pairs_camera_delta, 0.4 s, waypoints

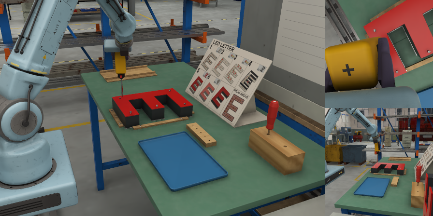R -151 -211 1308, -5 47 88, 100 -2 6, 41. Base. Camera 622, 1 -91 -42

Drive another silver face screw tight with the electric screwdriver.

position x=+36 y=+34 z=-73 rotation rx=+0.2 ry=-14.0 rz=-6.3 grip=-9
